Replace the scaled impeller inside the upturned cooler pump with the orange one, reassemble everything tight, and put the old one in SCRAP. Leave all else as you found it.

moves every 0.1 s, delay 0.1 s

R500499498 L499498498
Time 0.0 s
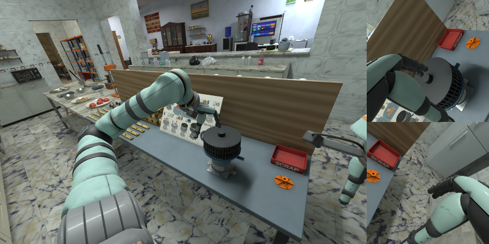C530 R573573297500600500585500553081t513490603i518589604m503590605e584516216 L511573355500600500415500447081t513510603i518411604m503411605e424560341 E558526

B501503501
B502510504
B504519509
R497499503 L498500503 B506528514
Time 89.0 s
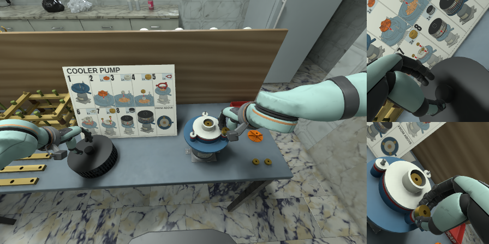C549 R532594322500600501464499593016t512525604i520552605m505555605e607521282 L412613320500600500486500401036t513485604i520437605m505437605e367577236 E498541

R501498500500495500500
hold
R502498499
R502498499500503500500t500515495i499494498m500492496
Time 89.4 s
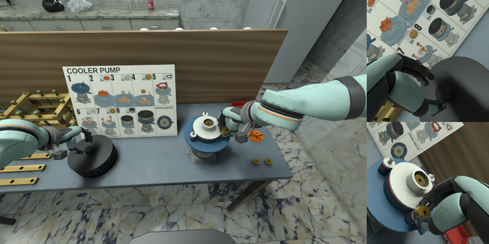C549 R532594322500600500460500592016t512525604i520552605m504554605e608521281 L412614320500600500486500401036t513485604i520437605m505437605e367577236 E498541

R502499499500513500500t500504499i500498499m500497499
R502499499500525500500t500499500i500501500m500501500
R501499499500539500500t500498500i500501500m500501500e470492523
R501499499500549500500t500498500i500501500m500501500
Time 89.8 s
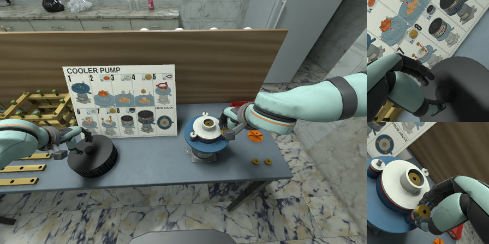C549 R532594322500600500496500600020t512523604i520554605m505556605e601519287 L412614320500600500486500401036t513485604i520437605m505437605e367577236 E498541

R501498499500554500500t500498500i500502500m500501500
R501498499500554500500t500495500i499505500m500504500
R501499499500554499500t501495500i499506500
R501499498500554499500
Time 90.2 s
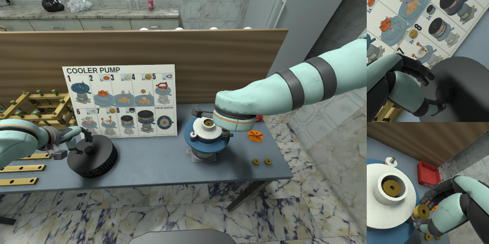C549 R533594322499600500571500571028t512519604i520559605m505560605e583517298 L412613320500600500487500401036t513485604i520437605m505437605e367577235 E498541

R500499498500554500500m501502500
R501499499500554500500
R501499499500553500500t500500501
R501499499500553500500
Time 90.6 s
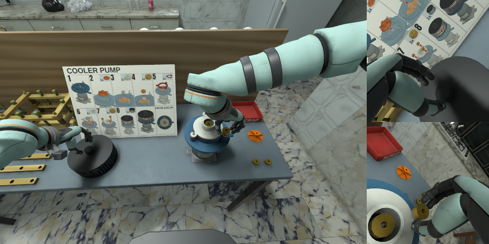C549 R533594322500600501600500495032t512517604i520561605m505561605e573522303 L412614320500600500486500401036t513485604i520437605m505437605e367577235 E498541

R501499499500553500500
R501499499500553500500e508528506
R502499499500554500500
R502499499500553501500
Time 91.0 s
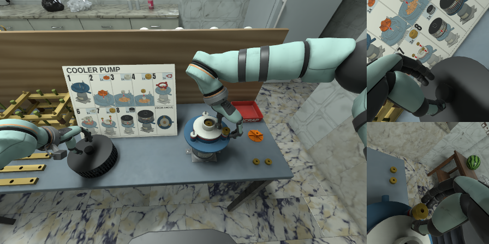C549 R533593321500600500563500422031t512518605i520561605m506561605e577533305 L412613319500600500487500401036t513485604i520437605m505437605e367576235 E498541

R501499499500553501500
R501500499500553500500
R502500499500554500500e530543488
R502499499500554500500
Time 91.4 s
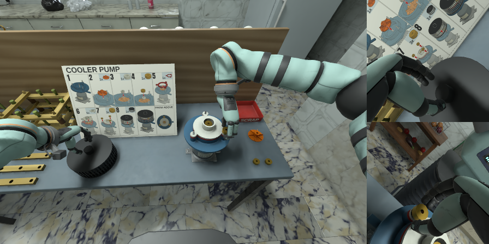C549 R532594321500600500486500401031t512518605i520561605m506562605e590551301 L412613319500600500486500401036t513485604i520437605m505437605e367576235 E498541

R502499499500554500500
R501499499500554500500
R501498499500554500500e526537474
R501498498500554501500t500504500i500498501m500496500
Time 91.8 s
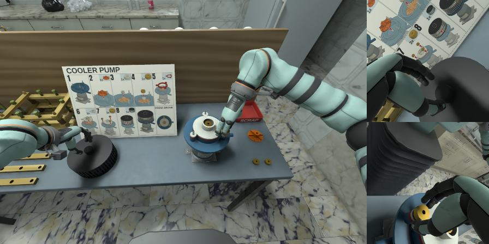C549 R533594322501600501417501444031t512518605i520561605m506562605e603567291 L412613319500600500486500401036t513485604i520437605m505437605e367576235 E498541

R500499499500554501500t500506500i500496501m500494500
R500499499499555501500t500506500i500495500
R500499499499555501500t500505500i500493500m500494500e511519478
R500498499499551500500t500504499i500496499m500498499
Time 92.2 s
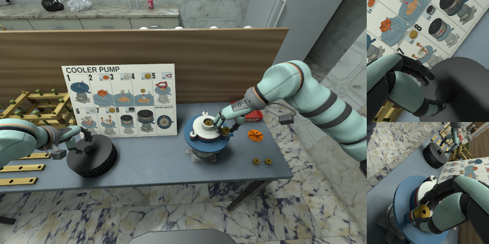C549 R533594322500600500403500524021t512523605i520556606m506556606e610577280 L412613319500600500486500401036t513485604i520437605m505437605e367576235 E498541

R500498499500541501500t502514496i499493498m499493497
R500499498500527501500t504523491i499490496m499490495
R500498498500502500500t504525490i499489496m499489495
R499498499500479500500t505525490i498487496m500488495
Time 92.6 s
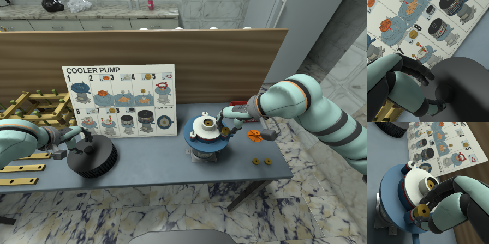C549 R533594322500600501418500558016t512526604i520555605m505554605e611579277 L412613320500600500486500401036t513485604i520437605m505437605e367576235 E498541

R499498499499461500500
R499498498499450499500t504525490
R499498498500446500500t503524491m500489496
R499498498500446500500t503522491i499489496m499491496e482481526
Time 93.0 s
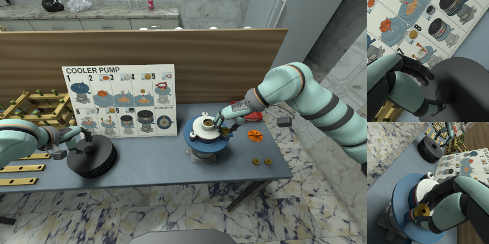C549 R533594322500600500400500492016t512525604i519554605m505553605e609574283 L412613319500600500486500401036t513485604i520437605m505437605e367576235 E498541

R499498497500446500500t503520493i499490497m499492497
R500498497500445500500t503517494i499492498m500494498
R500498497500446500500t502516494i499493498
R500498497500446499500t502516495m500495498
